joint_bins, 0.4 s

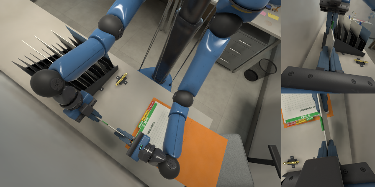R joints -19 76 31 29 -103 -75, 692 104 236, -12 45 -88, 98 21 -3, 6. L joints 21 43 68 83 -102 110, 670 209 224, 20 -96 -19, -98 -20 2, 6. Torso joints 607. Base. Camera 681 260 760, -34 -19 -92, -69 71 11

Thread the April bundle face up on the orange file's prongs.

128 128 128 128 128 128 1 128 128 128 128 128 128 55 128 128 128 128
